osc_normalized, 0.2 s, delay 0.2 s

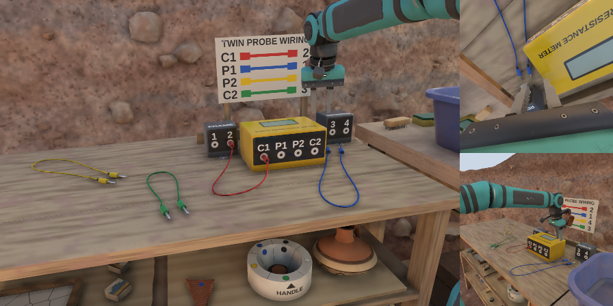R 642 139 150, 18 -5 -98, 6 100 -4, 29. Camera -267 306 355, 93 11 -35, 10 -99 -5

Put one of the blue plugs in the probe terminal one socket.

[0.034, -0.115, -0.219, 0.018, -0.012, -0.035, 0.47]
